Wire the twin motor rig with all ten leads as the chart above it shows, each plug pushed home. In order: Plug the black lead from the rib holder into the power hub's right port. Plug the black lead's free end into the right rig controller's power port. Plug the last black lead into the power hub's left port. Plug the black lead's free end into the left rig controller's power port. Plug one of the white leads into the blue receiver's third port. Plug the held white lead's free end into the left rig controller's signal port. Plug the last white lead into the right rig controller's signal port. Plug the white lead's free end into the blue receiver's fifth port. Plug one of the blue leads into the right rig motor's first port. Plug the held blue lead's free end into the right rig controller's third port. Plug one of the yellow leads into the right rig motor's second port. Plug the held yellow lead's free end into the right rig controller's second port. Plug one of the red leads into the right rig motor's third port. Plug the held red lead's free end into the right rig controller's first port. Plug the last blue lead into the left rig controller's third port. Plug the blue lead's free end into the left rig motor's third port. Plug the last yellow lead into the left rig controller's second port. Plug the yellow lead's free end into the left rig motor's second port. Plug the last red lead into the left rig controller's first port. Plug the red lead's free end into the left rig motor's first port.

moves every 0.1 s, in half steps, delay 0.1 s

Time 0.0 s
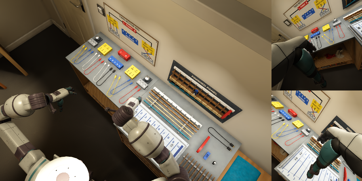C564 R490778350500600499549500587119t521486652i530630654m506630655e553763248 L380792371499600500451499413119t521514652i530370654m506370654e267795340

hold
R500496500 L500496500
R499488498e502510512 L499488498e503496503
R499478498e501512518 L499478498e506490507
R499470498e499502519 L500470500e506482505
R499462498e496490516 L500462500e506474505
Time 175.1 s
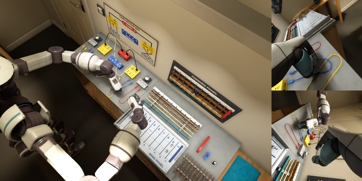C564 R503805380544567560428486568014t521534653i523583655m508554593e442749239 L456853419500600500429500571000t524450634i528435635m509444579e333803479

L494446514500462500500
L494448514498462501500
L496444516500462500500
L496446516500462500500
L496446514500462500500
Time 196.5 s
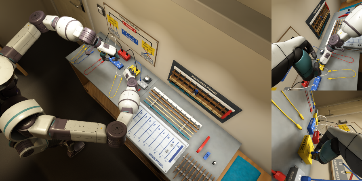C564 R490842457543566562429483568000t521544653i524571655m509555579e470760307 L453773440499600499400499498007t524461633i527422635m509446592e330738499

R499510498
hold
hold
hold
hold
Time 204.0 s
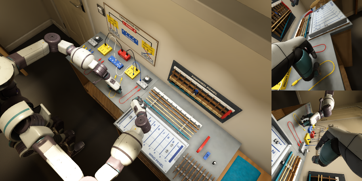C564 R509805375544566560428486568014t522534653i523582655m508554592e441748238 L453851415499600499410500544007t524461633i527422635m509446592e335782489

L496542499
L498542499
L498536501
L500524500
L500512500
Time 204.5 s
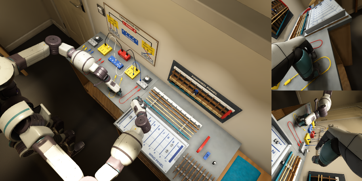C564 R509805375544566560428486568014t522534653i523582655m508554592e441748238 L452860414499600500410499544007t524461633i527423634m509446592e334787488

hold
Li499500501
hold
Lt500497500
Lt500495500i500503501
hold
Lt500496500i500504501
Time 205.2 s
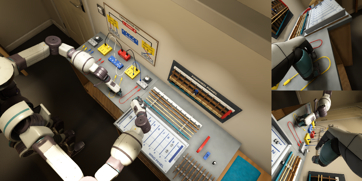C564 R509805375544566560428486568014t522534653i523582655m508554592e441748238 L452860414500600500410500544003t524458633i527424634m509446592e334788487

Li500503501
Lt500498500i500503501
Lt500497500i500504501
Lt500497500
Lt500496500i500504501
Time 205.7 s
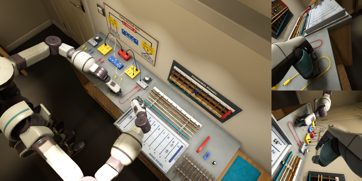C564 R509805375544566560428486568014t522534653i523582655m508554592e441748238 L452860414500600500410500544000t524454633i527430634m509446592e334788487

Lt500496500i500504501
Lt500496500
Lt500496500i500504501
Lt500496500
Lt500499499i500501500
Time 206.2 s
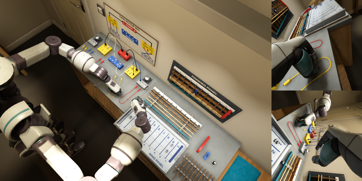C564 R509805375544566560428486568014t522534653i523582655m508554592e441748238 L452860414500600500410500544000t524450634i528433635m509446592e334787487

Lt500497498i500502499
Lt501496497i501504498m500500496
hold
Lm500500496
Lm500500496
Lm500500496
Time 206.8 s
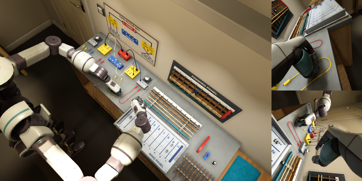C564 R509805375544566560428486568014t522534653i523582655m508554592e441748238 L452860414500600500410500544000t524450633i528433635m509445588e334788487

Lm500500496
Lt501494497i501505498m500500496
Lt501490495i501509496
Lt502486492i502513493m500499498
L499500502m500499498e501492504
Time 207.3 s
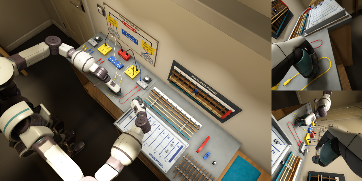C564 R509805375544566560428486568014t522534653i523582655m508554592e441748238 L452860414500600500410500544000t524450633i528433635m509445582e334788487

L499492502t502486492i502513493m500499497e499488504
L499482504500496500500e495488506
L500470513499490498500
L496460522500482500500
L495450531500474500500t502485491
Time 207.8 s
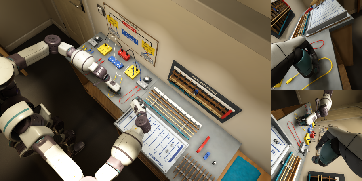C564 R509805375544566560428486568014t522534653i523582655m508554592e441748238 L452856416500600500408500540000t524450634i528434635m509444579e332785490

L495440539500468500500
L494432543500466500500
L495430545500464500500e485468521
L495430545500464500500
L495430545502464501500
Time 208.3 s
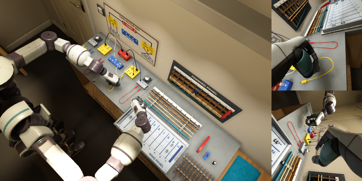C564 R509805375544566560428486568014t522534653i523582655m508554592e441748238 L451839428500600499400500510000t524450634i528434635m509444579e327778495

L495428545502464501500i503513492
L494430543501464502500
L494432543500464500500e500464508
L495432539502464499500e504460507
L496436535501464502500e509464503
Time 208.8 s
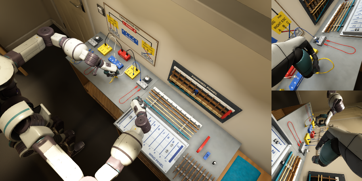C564 R509805375544566560428486568014t522534653i523582655m508554592e441748238 L449820440500600499403500476000t524450634i528434635m509444579e326770498

L496440528501464502500e515468500
L498442521501464502500e520468496
L500444513502466501500
L500448506502466501500
L501450502501466502500
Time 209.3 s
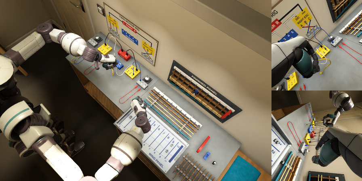C564 R509805375544566560428486568014t522534653i523582655m508554592e441748238 L448804446500600499416499446000t524450634i528434635m509444579e331762497

L501450498501466502500
L508440493502476501500e539462482
L518426490502486501500e539450482
L531418485e542448479
L540424480500498500500e546452474
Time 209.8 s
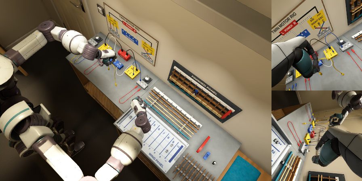C564 R509805375544566560428486568014t522534653i523582655m508554592e441748238 L451787445500600500430499428000t524450634i528434635m509444579e341752492

L553438474
L566456470
L577480464
R501502502 L585494462e564484443
R494504514 L585500462e563484439
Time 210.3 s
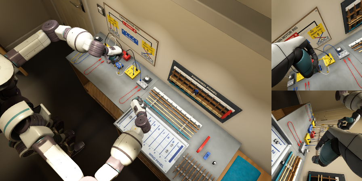C564 R509805375544567560428486568014t522534653i523582655m508554592e441748238 L468775438499600499431499428000t524450634i528434635m509444579e357744480

R486508529 L581500465e559488439
R476514547 L574502467e552482443
R469520564 L567502472e541460450
R463522578 L554500478e530450460
R459522585 L541500484e518454470
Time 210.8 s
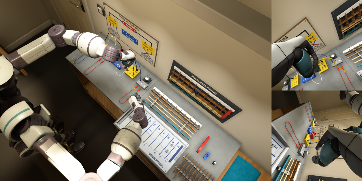C564 R503809386544567560428486568014t521534653i523582655m508554592e447745245 L488775429498600499431498428000t524450634i528434635m509444579e370736465

R457524588 L528500489e514466477
R457526588 L521500494e506476486
R461524579 L513502496e503480491
R468520566 L508498498e499482496
R475514549502498499500 L502500499e496488501
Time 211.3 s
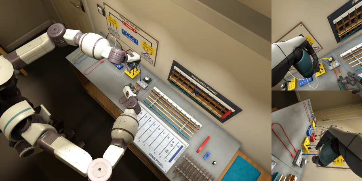C564 R493816409544567560428486568014t522534653i523582655m508554592e457742261 L494775427499600500431499428000t524450634i528434635m509444579e373728461

R483510534
R491504517
R497500505
hold
hold
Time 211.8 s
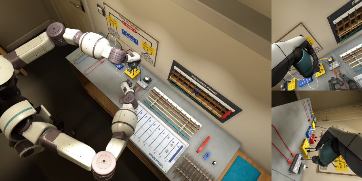C564 R490817415544566561428486568014t521534653i523582655m508554592e459742265 L494775426500600500431499428000t524450634i528434635m509444579e372728461

hold
hold
hold
hold
hold
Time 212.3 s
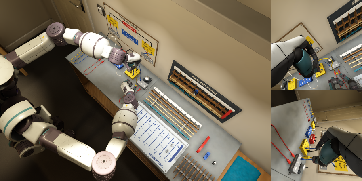C564 R490817415544566561428486568014t522534653i523582655m508554592e459742265 L494775427500600500431499428000t524450634i528434635m509444579e372728461

hold
hold
R504518499501502502500
R510534499504502505500
R518544503504500507500
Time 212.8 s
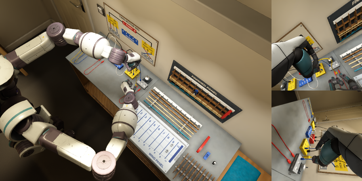C564 R490820415544567561428485568014t522534653i523582655m508554592e459744265 L494775426500600500431499428000t524450634i528434635m509444579e372728461

R526542509504500505500
R524530516
R518516518
R510504512502500499500
hold
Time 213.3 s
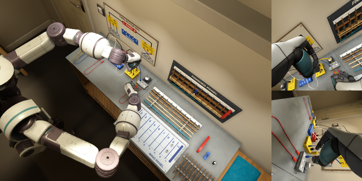C564 R495827418541566562429481568014t521534653i523582655m508554592e461749270 L494775427500600500431499428000t524450634i528434635m509444579e372728461

hold
hold
hold
R502502508502500499500
R503504516504500499500
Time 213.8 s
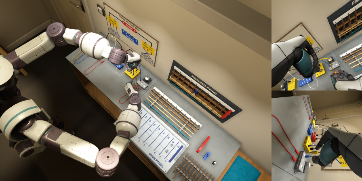C564 R496827418542566563429481568014t522534653i523582655m508554592e461750270 L494775426500600500431499428000t524450634i528434635m509444579e372728461

R502504512
R501500504502502499500
hold
hold
Rt500501500i500499500
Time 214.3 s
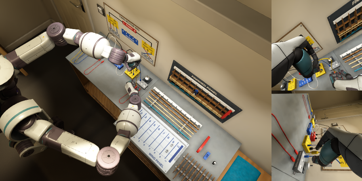C564 R496828420542565564429480568014t522534653i523582655m508554592e462751271 L494775426500600500431499428000t524450634i528434635m509444579e372728461

R502500501t500504500i501495500
hold
Rt500504500i501495500
Rt500503500i500495500
Rt500503500
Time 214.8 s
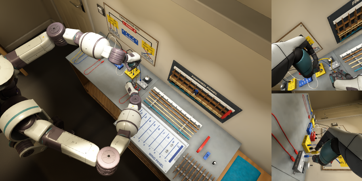C564 R496828420542565564429480568007t522538653i524577655m508554593e462751271 L494775427500600500431499428000t524450634i528434635m509444579e372728461

Rt500503500i500495500
Rt500504500i501495500
Ri501495500
Rt499499500i500498500
Rt500503499i500496499m500500499
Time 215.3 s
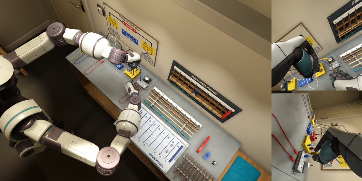C564 R496828420542565564429480568001t522541653i524571655m508554593e462751271 L494775426500600500431499428000t524450634i528434635m509444579e372728461

Rt501508497i501493497m501500496
R501500502500496500500t501511497i501491497 L500502500
R511504507500488500500m500500496 L499510502
R520508513500478500500i502491497m500500496 L498522507
R529512519499468498500m500500496 L497538511
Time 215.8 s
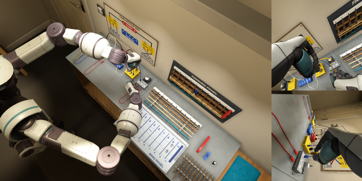C564 R497828421539564566425480563000t522543653i524570655m509554588e463752275 L494776427500600500431499428000t524450634i528434635m509444579e372729461

R534514523498462499500m500500496 L496550514
R535514525498460499500i501491497m500500496 L494560514
R535512525498462499500 L493564517498500501500e489530518
R535516525498462499500m500500496 L492562515
R535518527498462499500 L493550512
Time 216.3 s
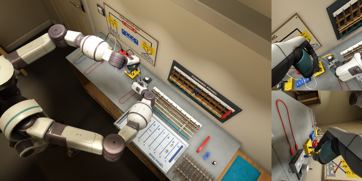C564 R505832427514565575408481534000t521542653i525570655m509554582e469757296 L492791431499600499431499428000t524450634i528434635m509444579e370737465

R531526533498470499500 L494538508
R525532536498478499500t502510497m500501498 L496526507
R514534531498488499500 L499512504
R505528524
R502516512 L499500498
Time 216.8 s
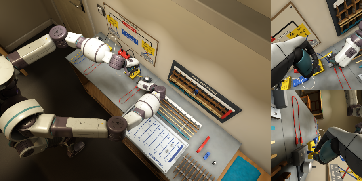C564 R511839436498565576403482513000t522543653i525570655m509555578e470764319 L491798433499600499431499428000t524450634i528434635m509444579e369741467

hold
hold
hold
R500504500
R500508500
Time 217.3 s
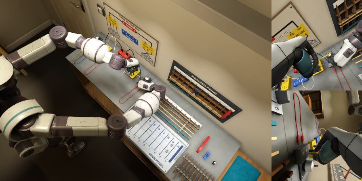C564 R511840436499566575403482514000t522543653i525570655m509556578e470764319 L491798432499600499431499428000t524450634i528434635m509444579e369741467

R500508500
R500506500
R500510500
R500514500
hold
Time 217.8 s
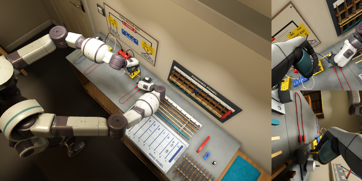C564 R511843436499566575403482514000t522543653i525570655m509556578e470766320 L491798432499600499431499428000t524450634i528434635m509444579e369741467

hold
R502504499
Re501494504
hold
hold
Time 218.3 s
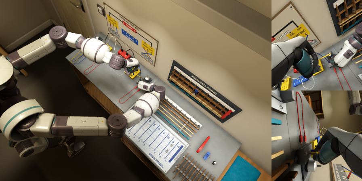C564 R511843436499566575403482514000t521543653i524570655m509556578e470765321 L491798432499600499431499428000t524450634i528434635m509444579e369741467

hold
R502504499t503513496i502487495m500500501
Rt505525491i505476490m500500503
Rt507538483i508464481m500500502
R502506499t507538482i508463480
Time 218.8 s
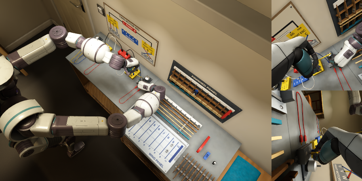C564 R511843436499566575403482514000t521544652i524569654m509555580e470765321 L491798432499600499431499428000t524450634i528434635m509444579e369741467

R504506501t507538482m500500499
R504508501
R504512501
R506518500
R506520500
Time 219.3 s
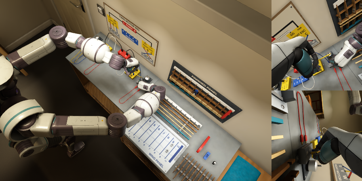C564 R511844437499565576403482514000t521545652i524570654m509555580e469766322 L491798432499600499431499428000t524450634i528434635m509444579e369741467

R506522500
R506524500 L502502501
R509522502
R508520500
R508520500t506535483i508461479m500500499
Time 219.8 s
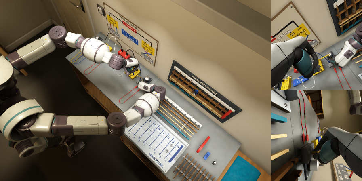C564 R511846437498565576403482514000t521546652i524571655m509555580e469768324 L491798432499600499431499428000t524450634i528434635m509444579e369741467

R506520500
R502518499
R500510500
R498502501
hold
